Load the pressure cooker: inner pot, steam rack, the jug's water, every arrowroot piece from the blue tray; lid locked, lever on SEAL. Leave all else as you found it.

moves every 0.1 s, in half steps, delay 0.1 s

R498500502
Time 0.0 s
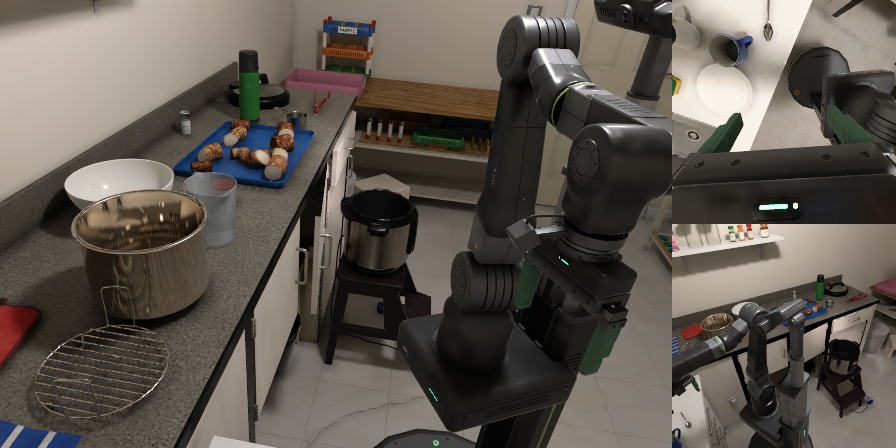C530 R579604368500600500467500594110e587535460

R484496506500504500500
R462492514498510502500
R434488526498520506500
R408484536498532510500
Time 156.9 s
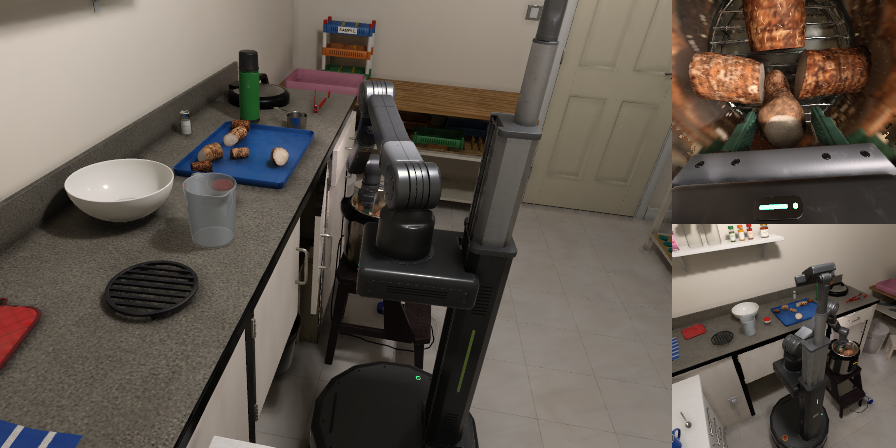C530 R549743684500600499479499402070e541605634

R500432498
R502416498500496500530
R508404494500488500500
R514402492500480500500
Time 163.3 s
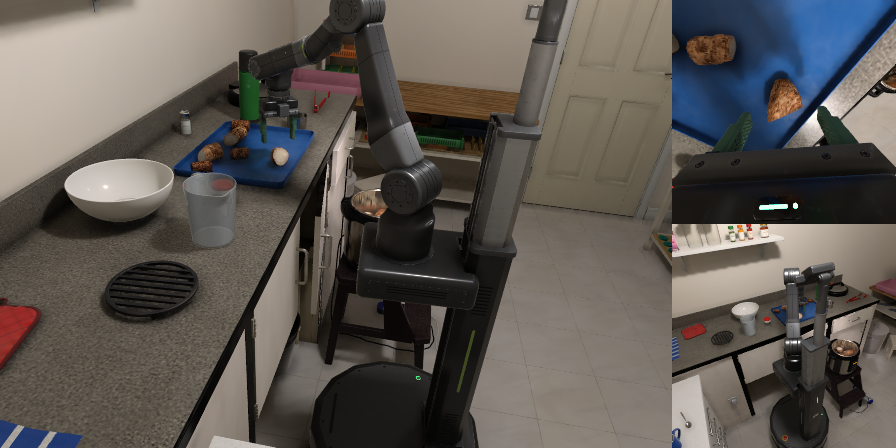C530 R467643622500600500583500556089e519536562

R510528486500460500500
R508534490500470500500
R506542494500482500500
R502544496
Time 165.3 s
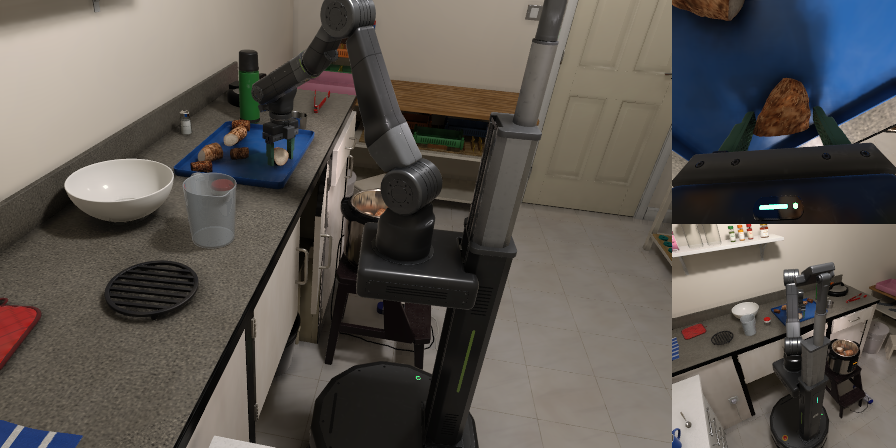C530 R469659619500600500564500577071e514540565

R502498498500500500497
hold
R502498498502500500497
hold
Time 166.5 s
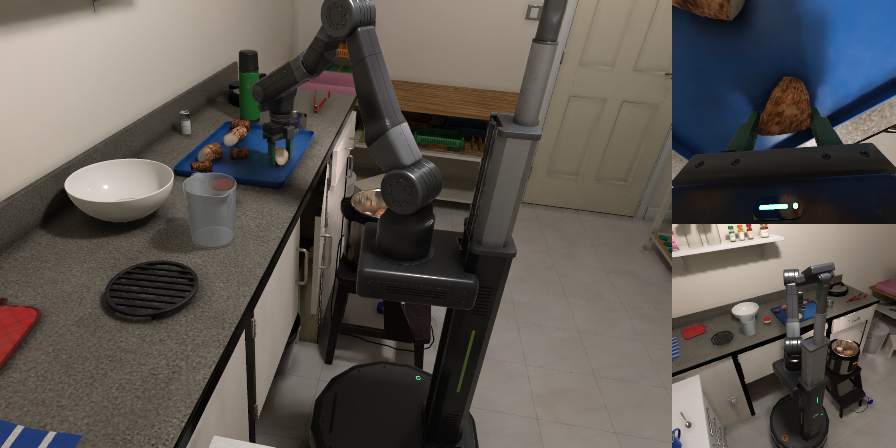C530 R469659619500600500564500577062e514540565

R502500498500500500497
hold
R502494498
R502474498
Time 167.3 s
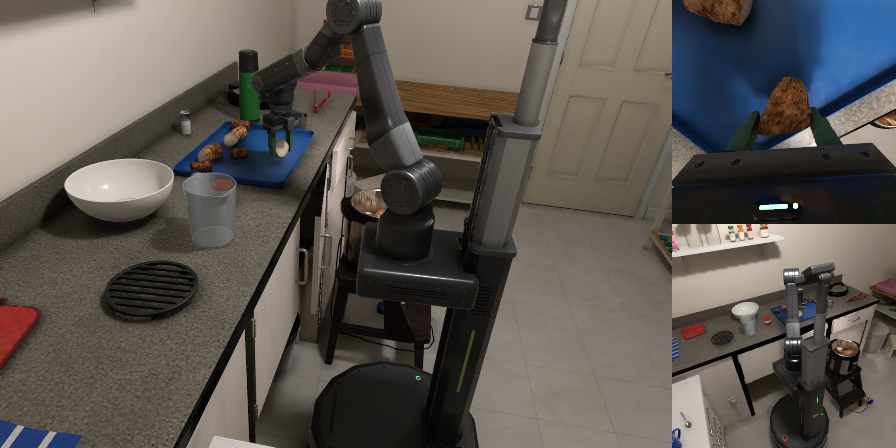C530 R469648619500600500564500577061e520536561

R548444526502482500500
R580460544502472500500
R602476556500462500500
R610502563500456500500
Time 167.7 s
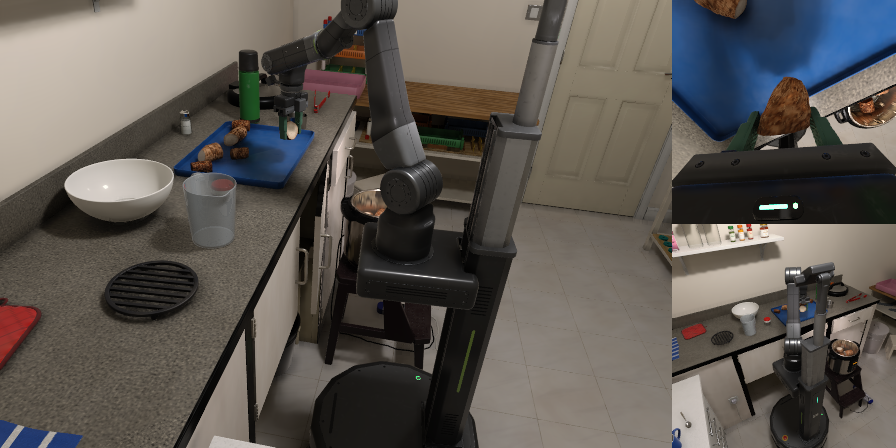C530 R482637627500600500550500587061e529532561

R610524565500452500500
R604546565500450500500
R600558564502450498500
R596568564502450498500
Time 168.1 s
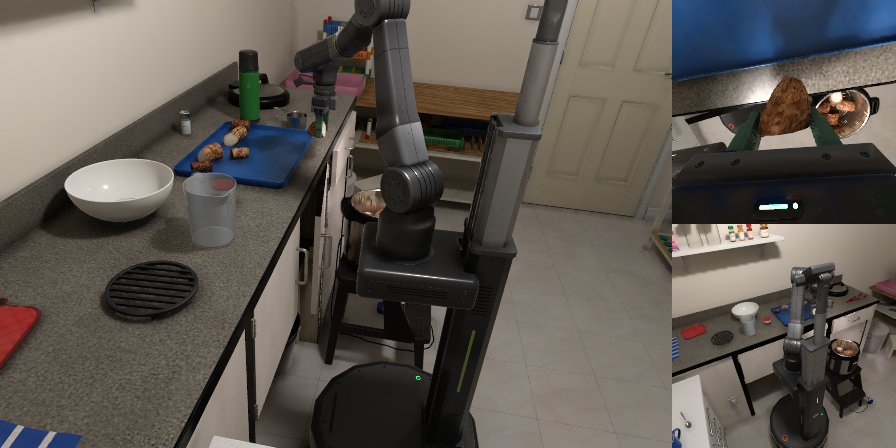C530 R506644642499600499515501599061e534535571

R592572564502450500500
R588576566502450500500
R586576564502448500500
R586580564500448500500
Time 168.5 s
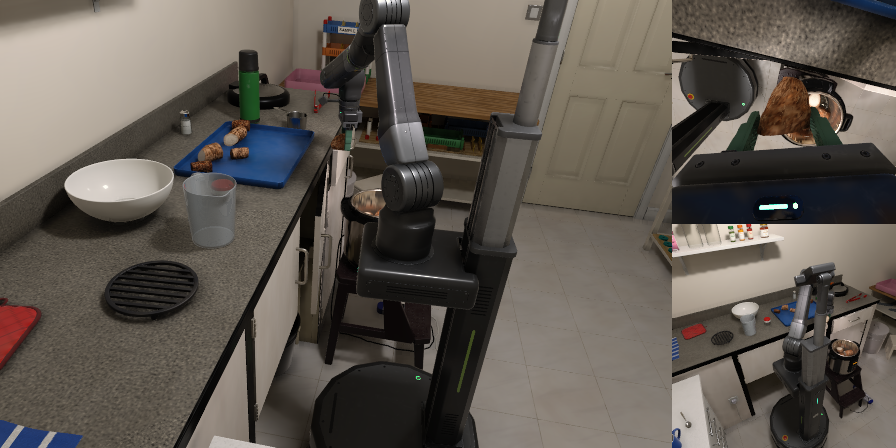C530 R526660657499600500476500597061e537543588

R584580564502450498500
R582582564502452498500
R582584564502454500500
R582586564502456500500
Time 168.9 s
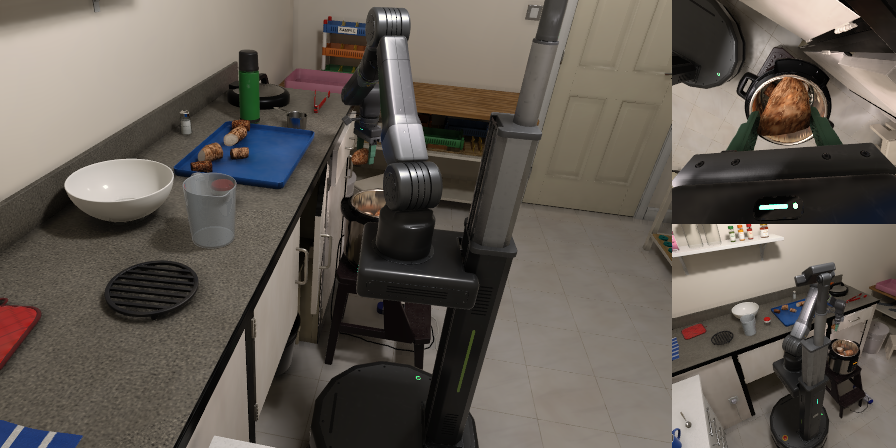C530 R544678671500600499442500581061e544557607

R580586562502458500500
R576590558500460500500
R570596556500464500500
R562598550502470500500
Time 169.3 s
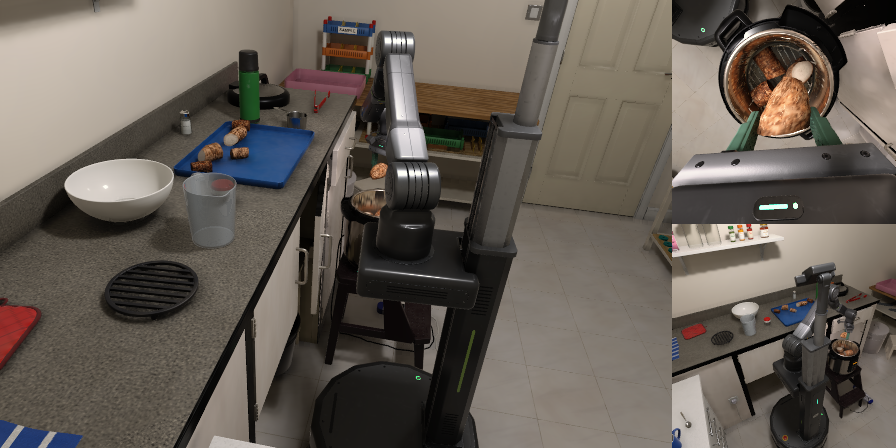C530 R562698685500600499419500559061e552576623

R550594540502476500500
R530586524502484500500
R510580510502492498500
R502580500
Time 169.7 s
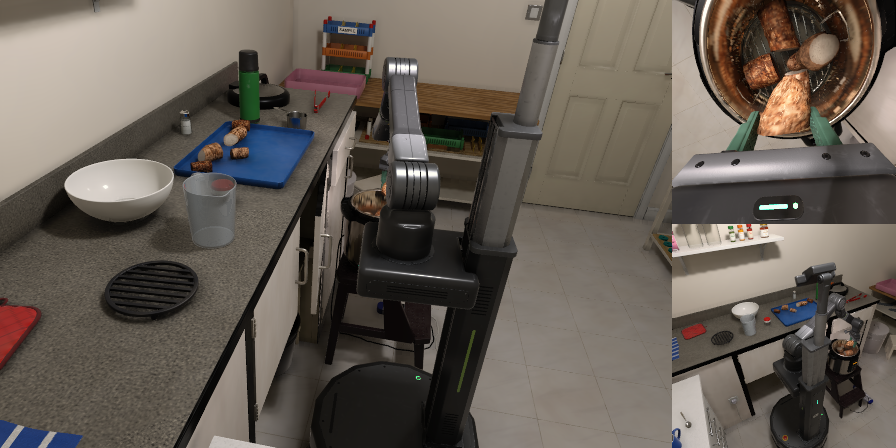C530 R571718692499600499411500546061e557593631

R498580498
R498566498
R498546500
R500534498
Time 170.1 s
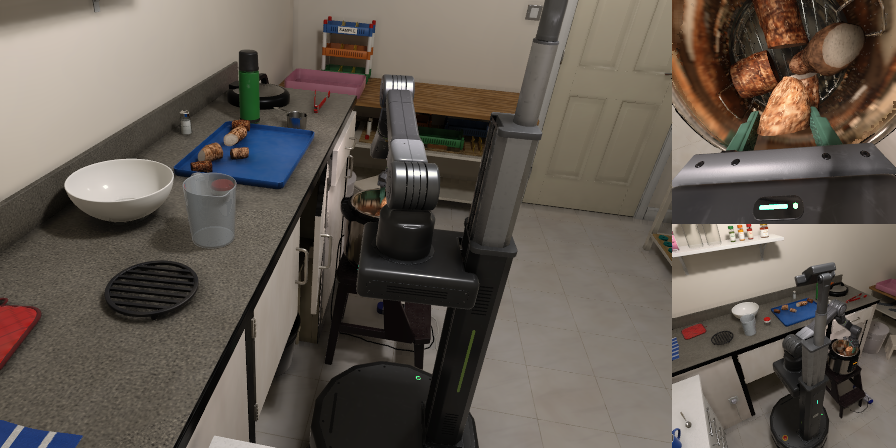C530 R571734693500600500411500545061e556605635

R500530498500498500512
R500516498
hold
hold
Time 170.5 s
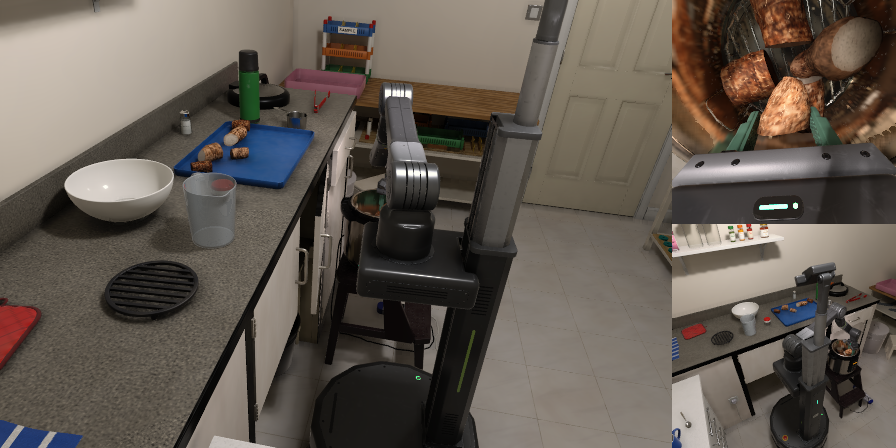C530 R571739693500600500410500545061e556608636

hold
hold
R498496498
R498472498
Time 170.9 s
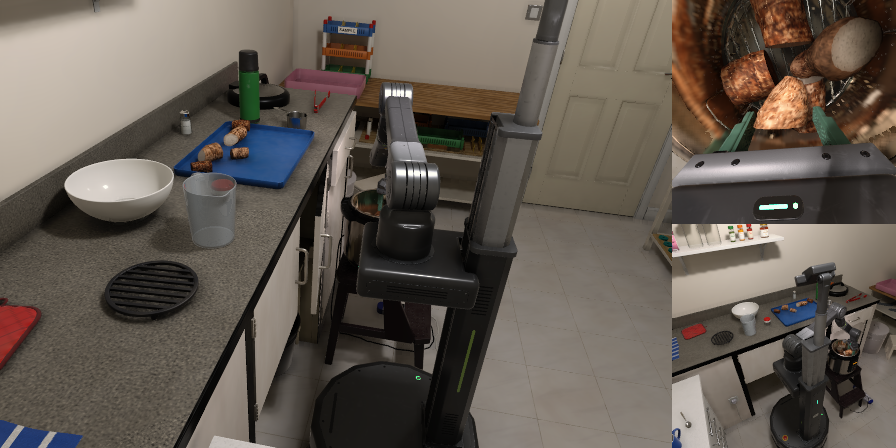C530 R571739692500600500411500545073e556608636

R498444498500502500527
R496414488500508500500
R492396474500516500500
R486394458500528500500
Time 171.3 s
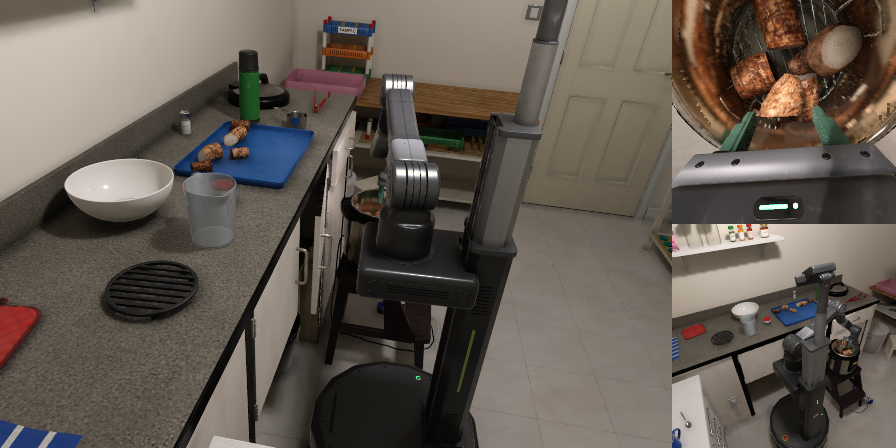C530 R571725691500600500413500549075e556592631

R482408446500536500500
R484432452500530500500
R490454466498522500500
R494478484
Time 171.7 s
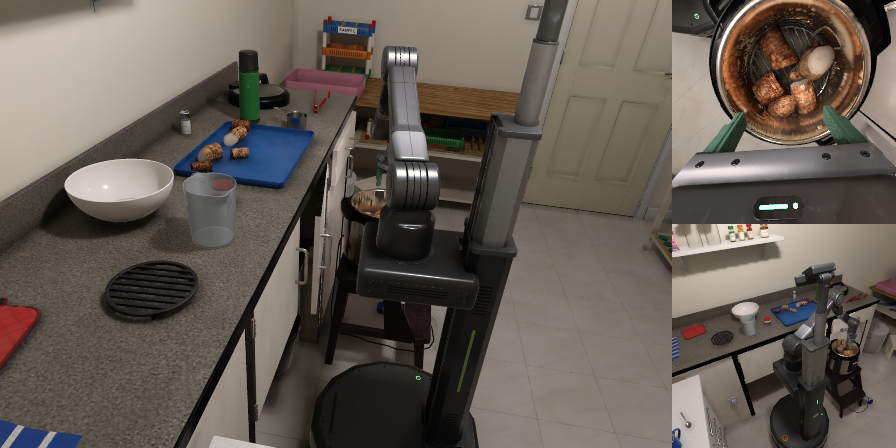C530 R568707681500600500426500567100e554575623

hold
R500500498500500500500
hold
hold
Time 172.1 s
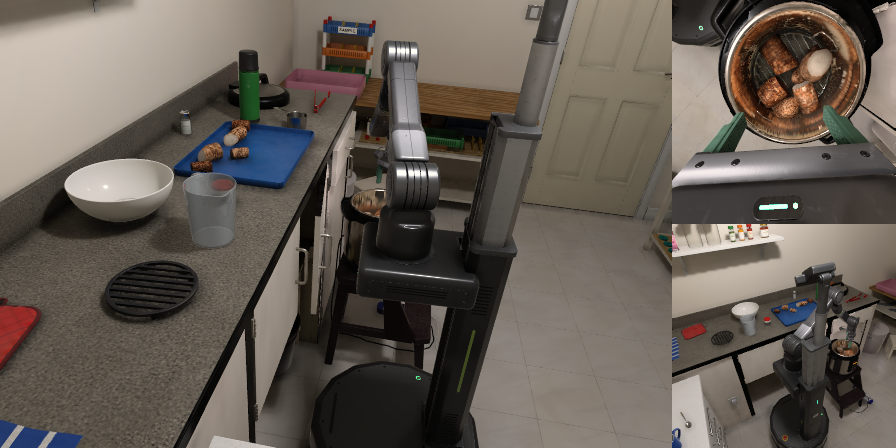C530 R567705680500600500428500569100e554575622

hold
hold
R488480504
R478458508
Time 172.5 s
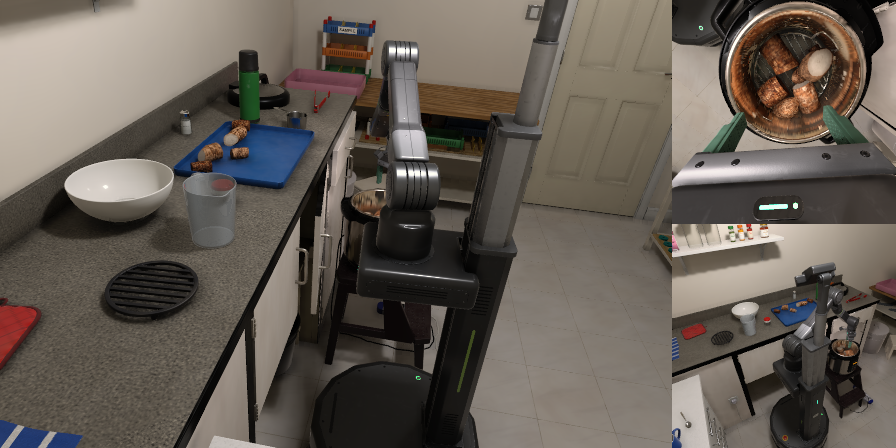C530 R567705680500600500428500569100e554574622

R466436514
R458424518
R456418520
R460424518
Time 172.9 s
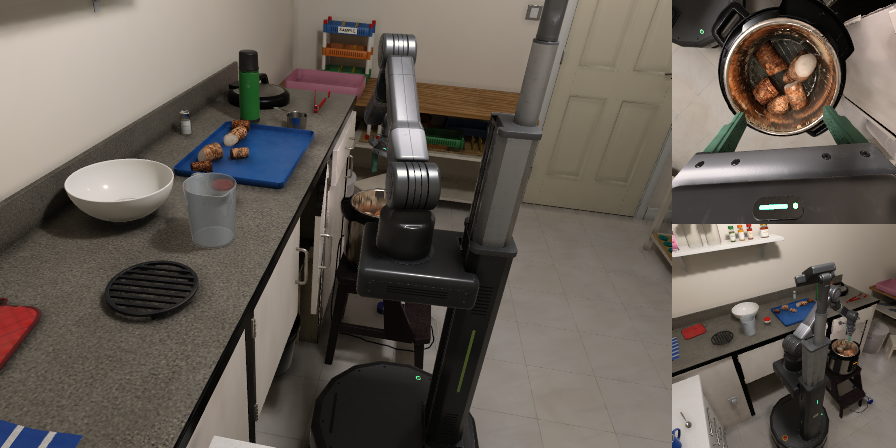C530 R559690684500600500428500569100e549567616

R468442514
R478462508
R488480504
hold
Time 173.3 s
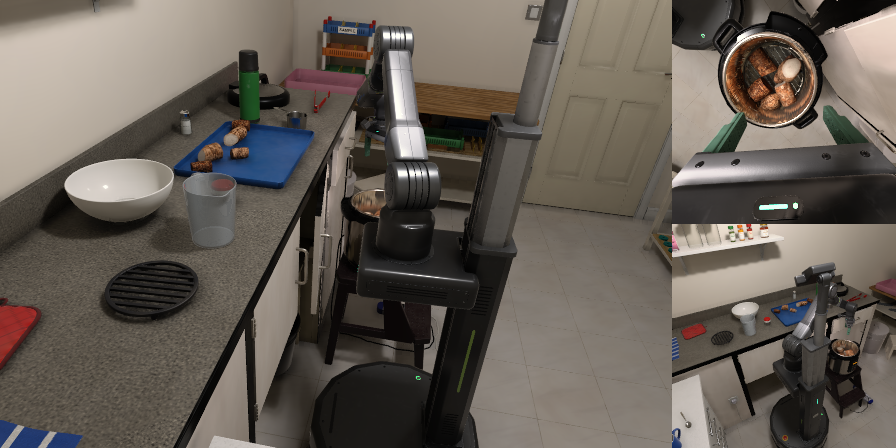C530 R553679687500600500428500569100e547563613

hold
hold
hold
hold
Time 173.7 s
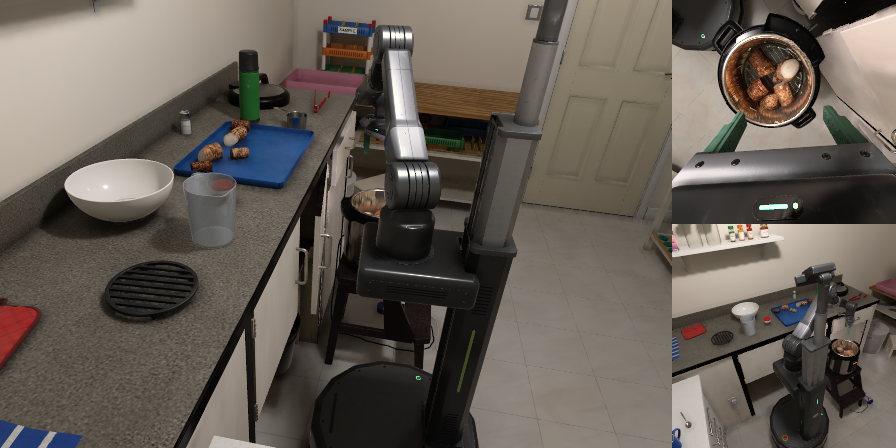C530 R553679687500600500428500569100e547563613

hold
R498500498
hold
hold
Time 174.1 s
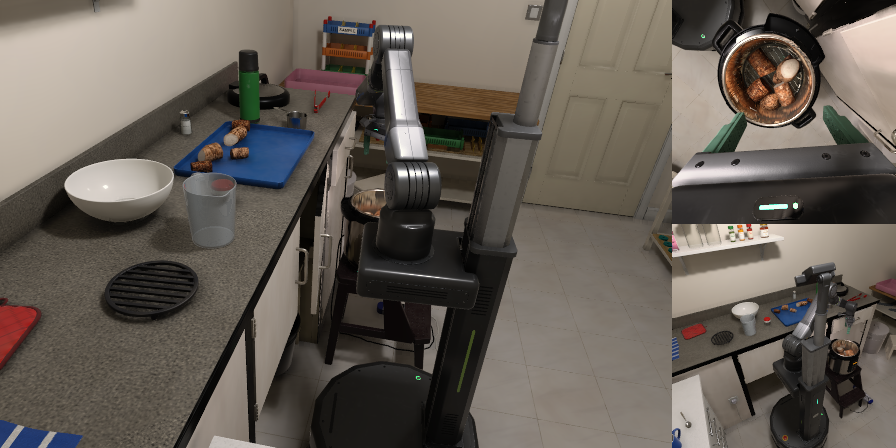C530 R553679687500600500428500569100e547564614

hold
R484482486500500500497
R466464474
R446446462
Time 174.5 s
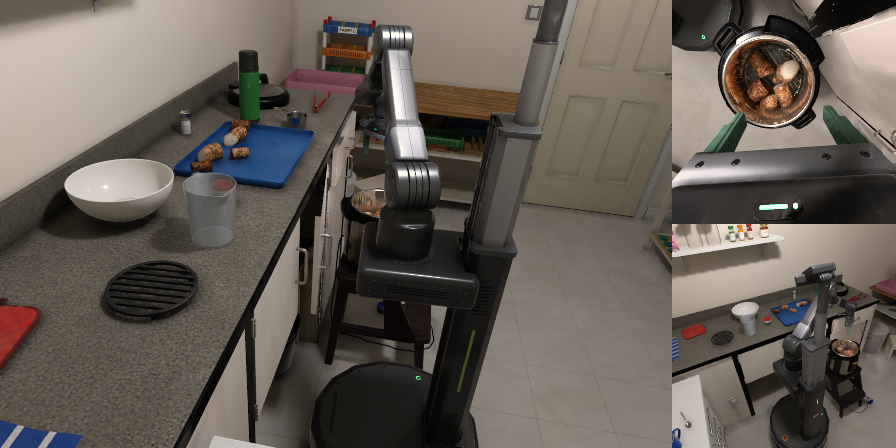C530 R550677685500600500428500569100e545560610

R430434454
R420424448500498500500
R416420444500498500497
R414420442500498502500
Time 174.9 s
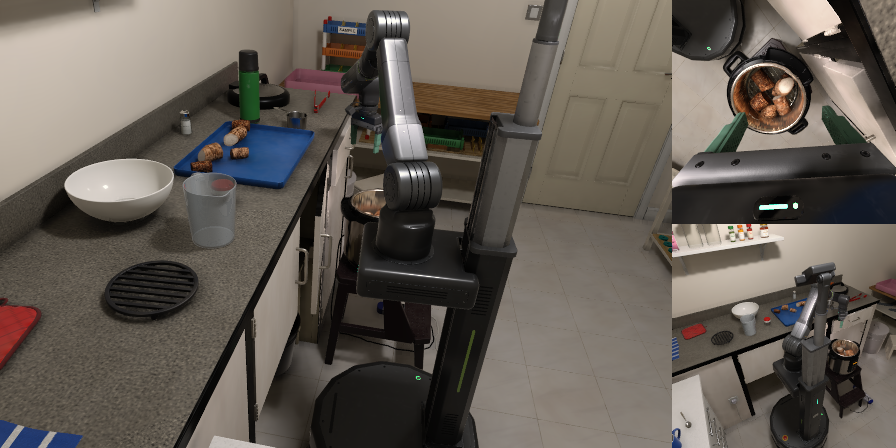C530 R534662675500600500427500569094e539549596

R410422442500498502497
R406426442500498500500
R402434442500498500497
R396448443
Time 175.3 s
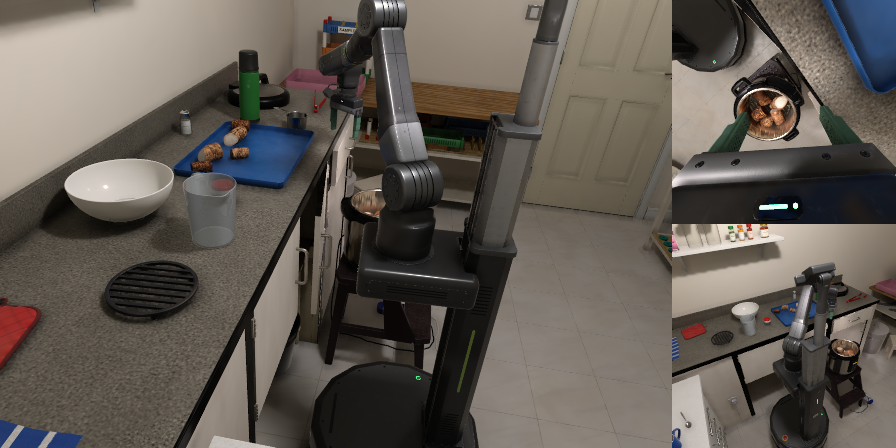C530 R514645662500600501426499568088e533540582

R390462445500496502497
R384480447
R382492449498498500500
R380500451498498500500
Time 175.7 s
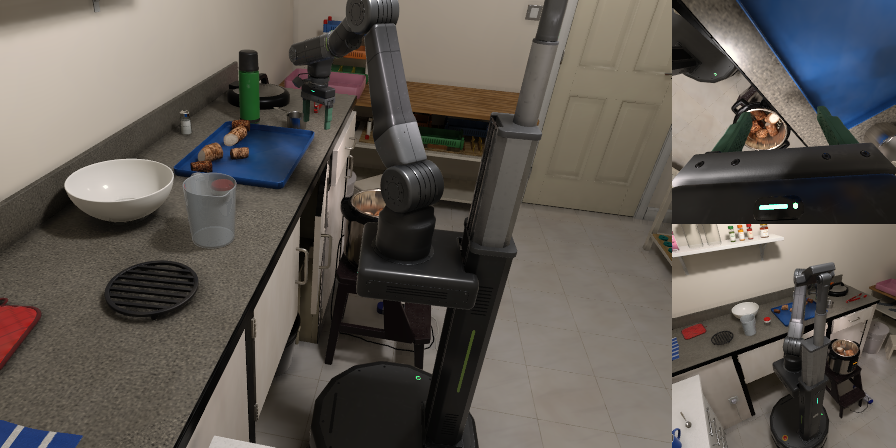C530 R489638650500600501425499566085e524539574

R378500453498496500500
R378500453
R378498453
R380498453500498502500
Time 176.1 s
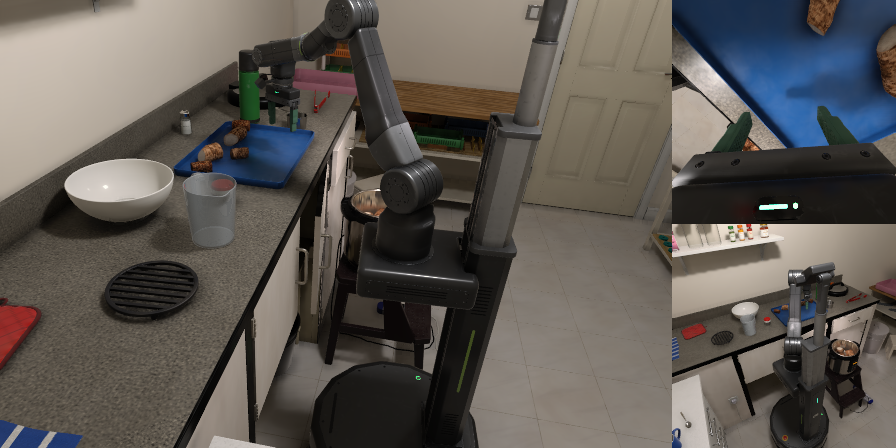C530 R461638640501600500424501565085e511544571

R380498453
R380498453500498500500
R382500455
R392504459500498502500
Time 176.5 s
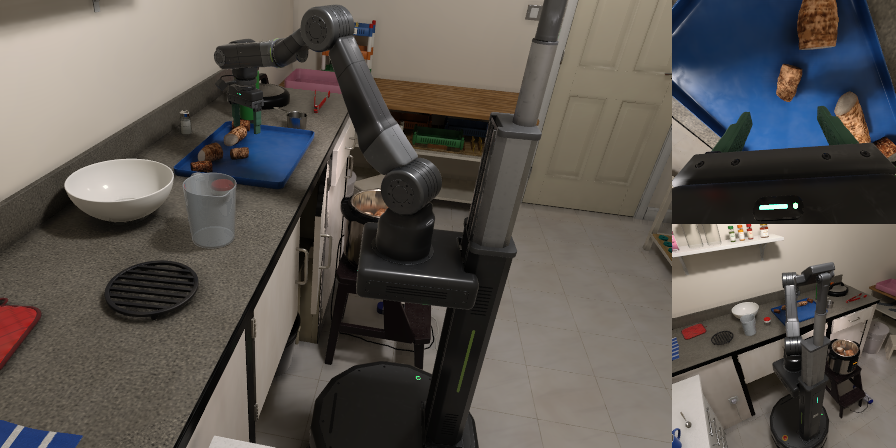C530 R434638629501600500423501564085e496553569

R408510462
R432512472
R456510482
R480504490
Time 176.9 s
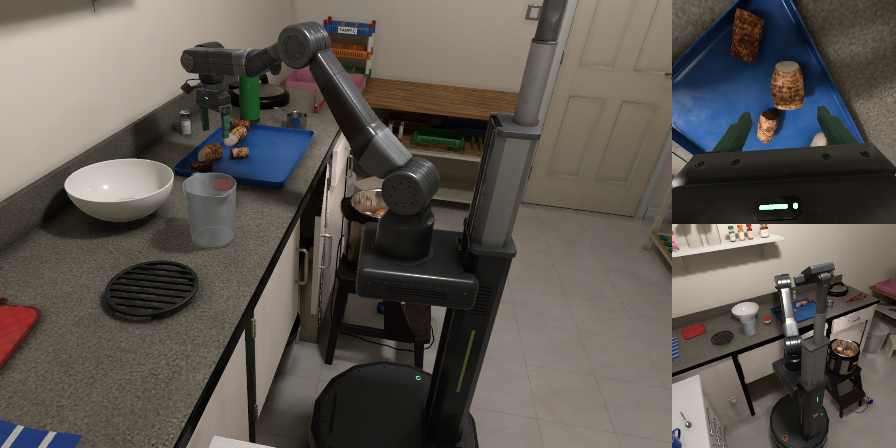C530 R415641622501600500422501563085e486561567

hold
hold
hold
hold
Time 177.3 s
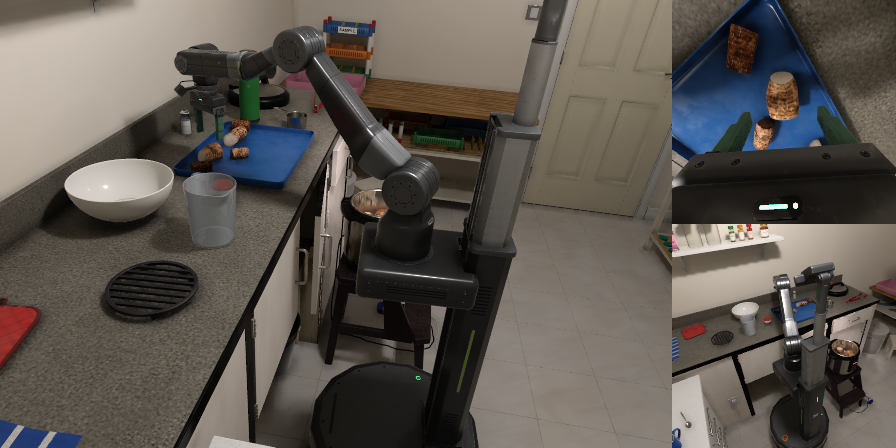C530 R414641622500600500422500563085e486561567

hold
R504496498
hold
hold
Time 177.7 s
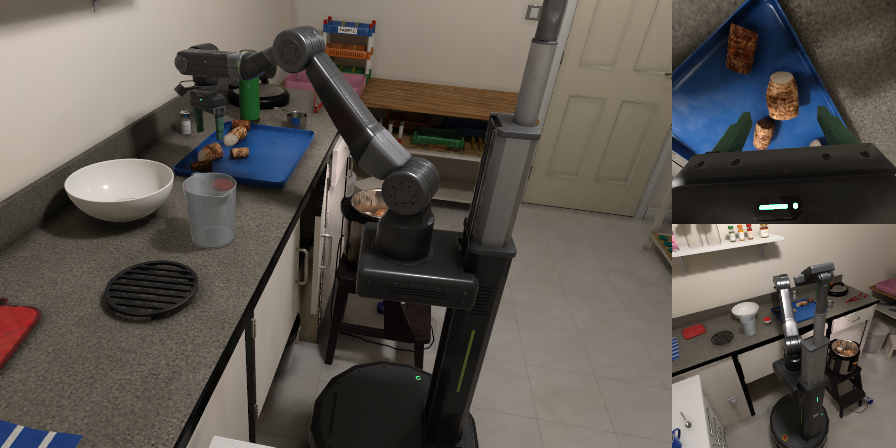C530 R414641622500600500422500563085e486561567

hold
R502524498
R502548496
R500560496
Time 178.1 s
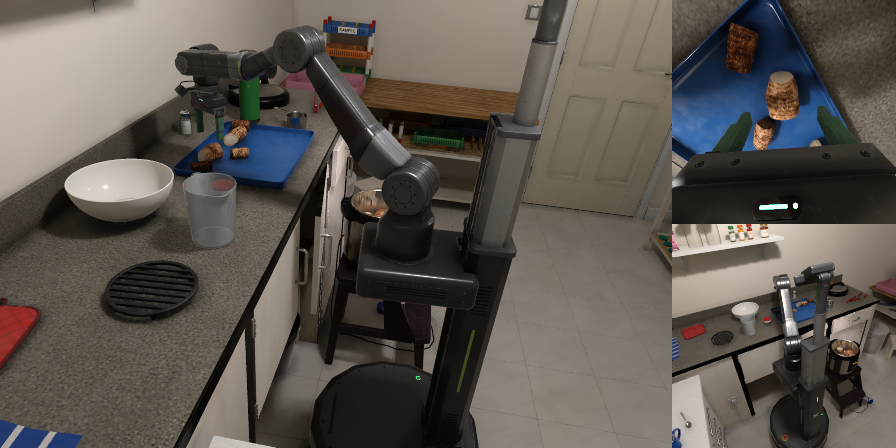C530 R414645622500600500422500563085e485563568

R500560498
R502550498
R504536498
R504518498
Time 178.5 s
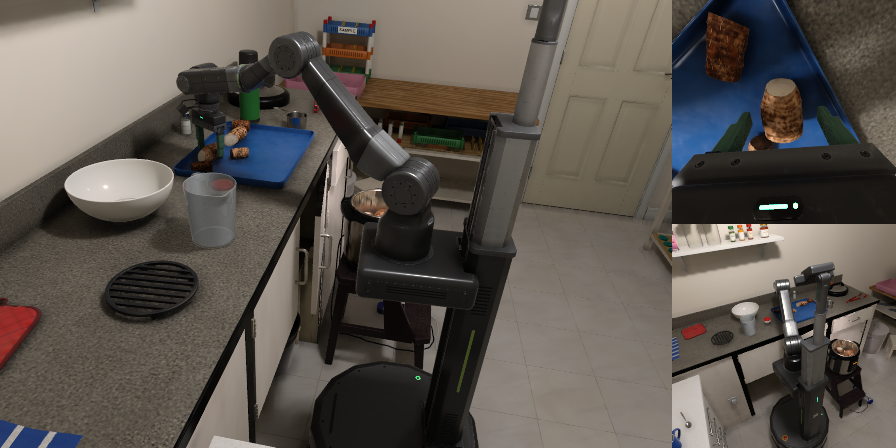C530 R414657622500600500422500563085e483566569

hold
hold
R500496498500500500497
hold
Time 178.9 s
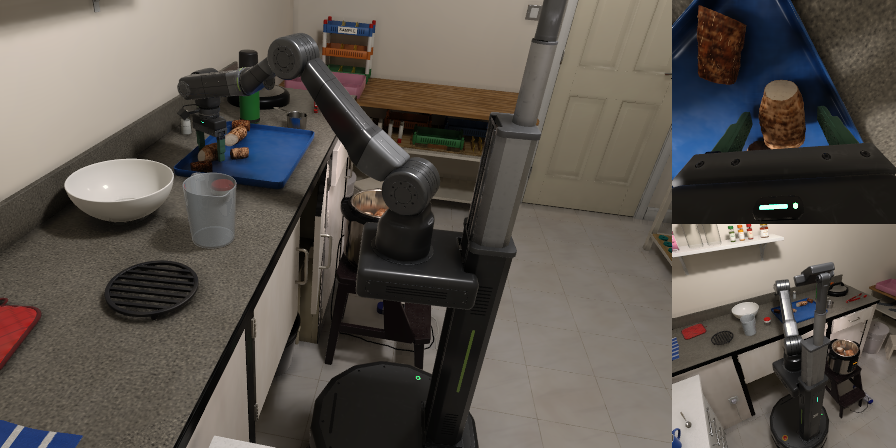C530 R414659622500600500422500563085e482566569

hold
hold
R502498496500500502497
hold
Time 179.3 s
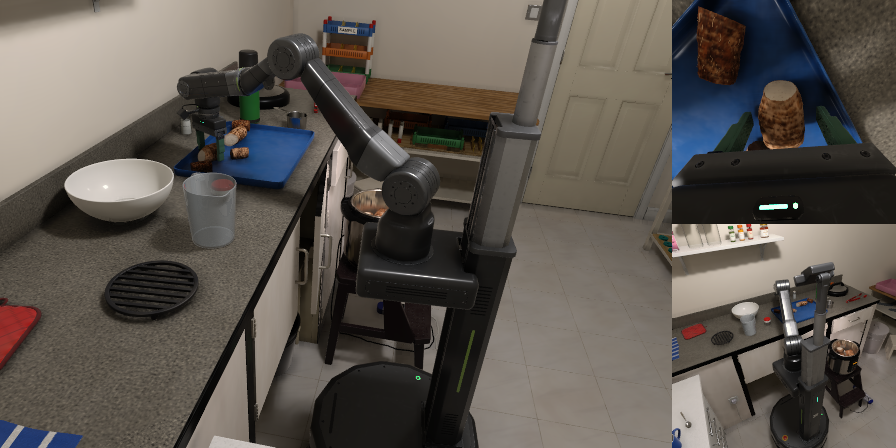C530 R414659622500600500422500563079e482566569

R502498498500500500497
hold
R502498498502500500497
hold
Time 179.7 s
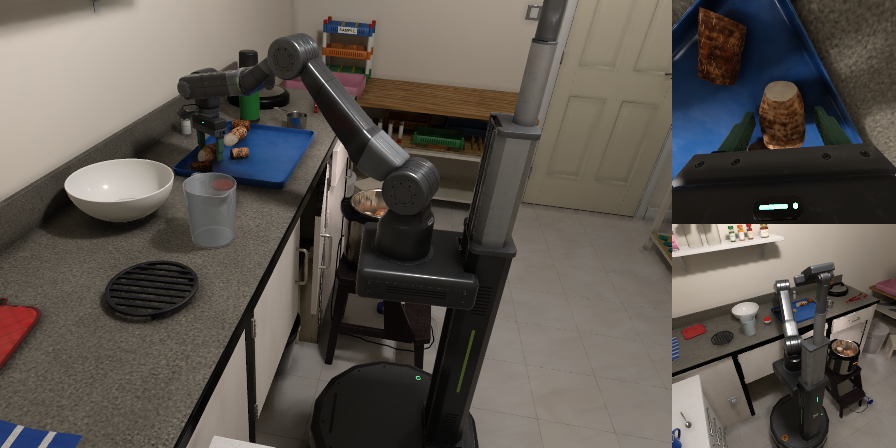C530 R414659622500600500422500563073e482566569

R502498498500500500497
R502498498
R502498498500500500497
hold
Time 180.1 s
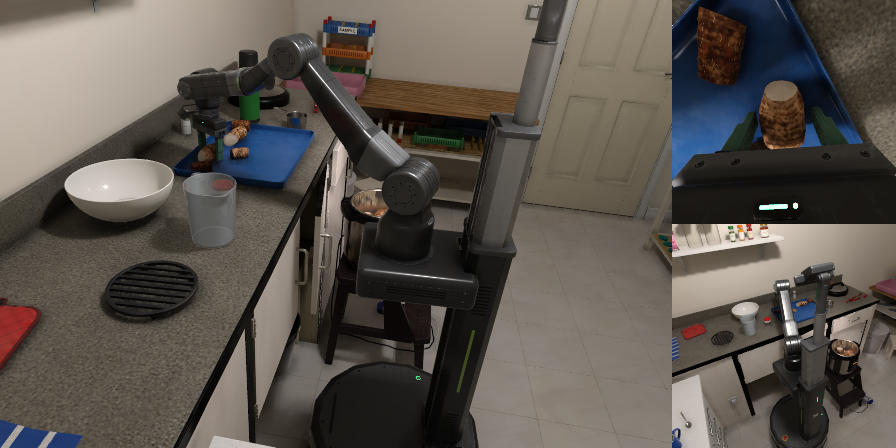C530 R414659622500600500422500563067e482566569

R502498498500500500497
hold
R502498498500500500497
hold
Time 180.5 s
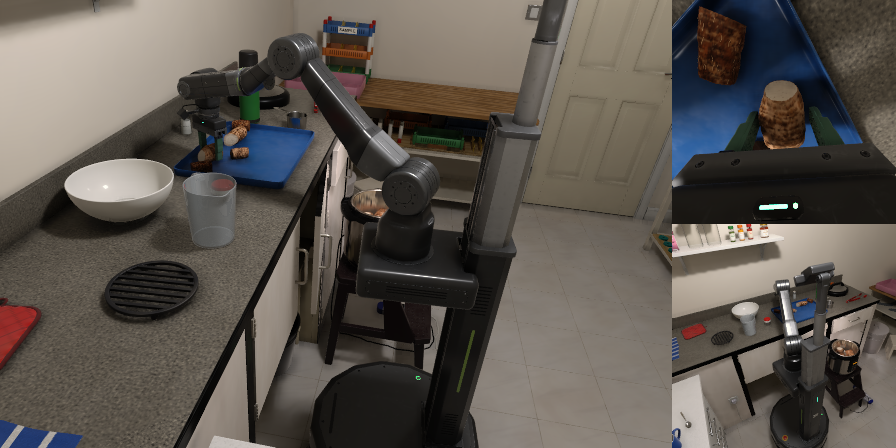C530 R414659622500600500422500563061e482566569

R502498498500500500497
hold
R502498498500500500497
hold
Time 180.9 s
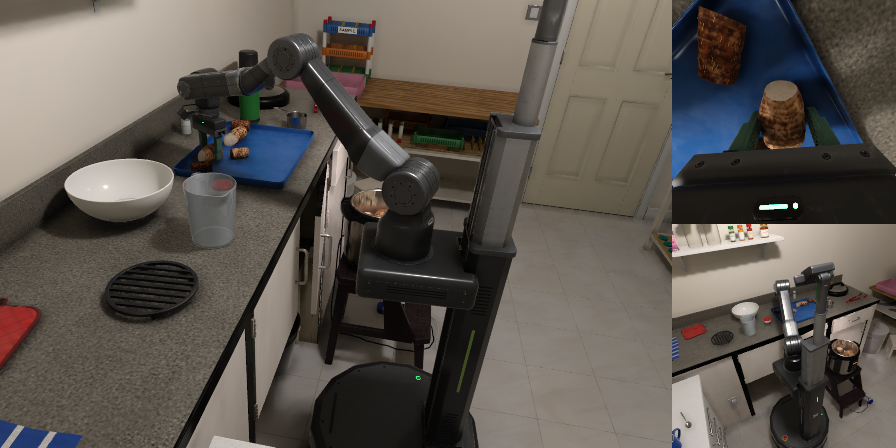C530 R414659622500600500422501563055e482566569

R502498498500500502497
hold
R502498498500500500497
hold
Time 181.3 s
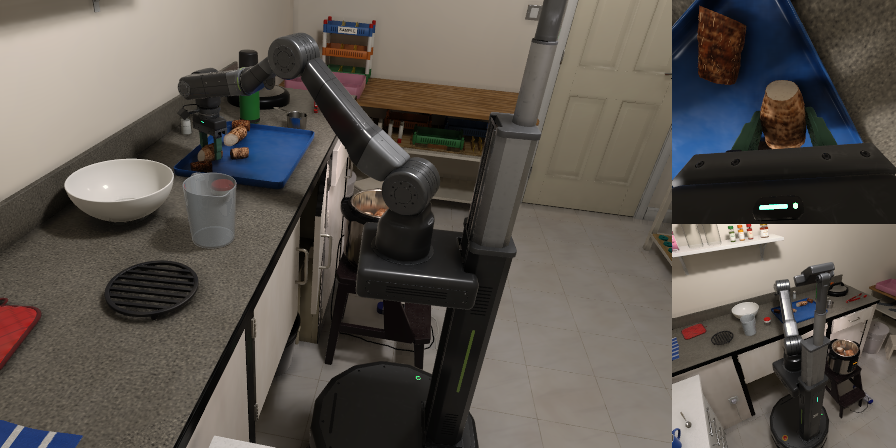C530 R414659622500600499422500563053e482566569

R502498498502500500497
hold
R502498498500500500497
hold
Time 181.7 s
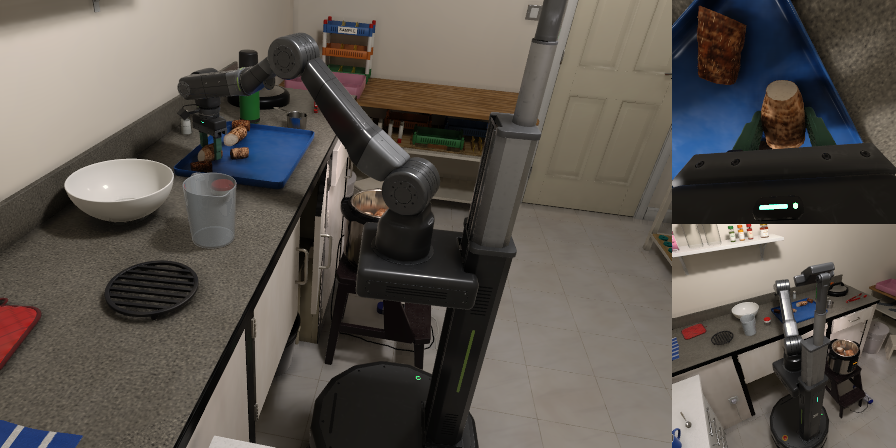C530 R414659622500600500422500563051e482566569

R502498498500500500497
R502484498
R502460498
R504440498
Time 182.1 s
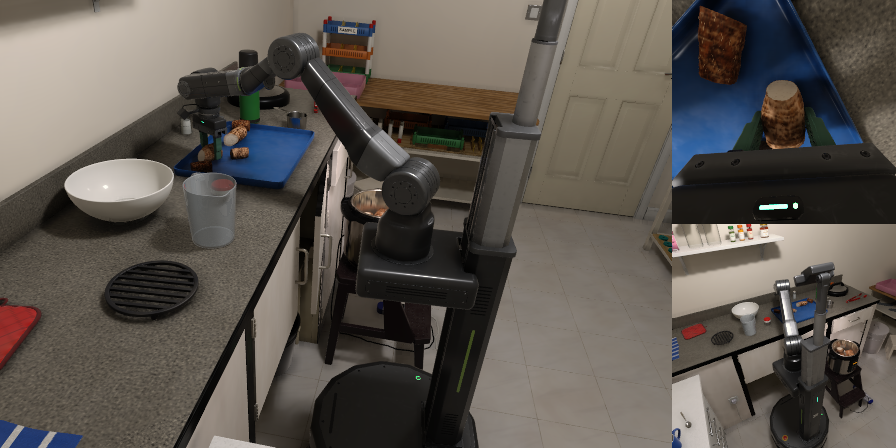C530 R414657622500600500422500563051e483565569

R510432498500502500500
R530436504500506500500
R562446510500510500500
R594458516500514500500
